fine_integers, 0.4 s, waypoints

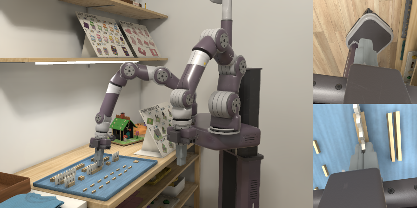R 509 -235 42, 18 19 -97, 72 -69 0, 4. L 300 300 193, 0 0 -100, 48 -88 0, 0. Base. Camera 744 1283 550, -33 -93 -14, -94 34 -1
50940,-23467,4182,-27774,-11792,-3710,425,30010,30000,19310,30392,7819,10,0,0,0,0

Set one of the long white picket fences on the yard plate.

50913,-23563,6388,-27795,-11780,-3737,0,30013,29989,19314,30394,7820,33,0,5,2,-1
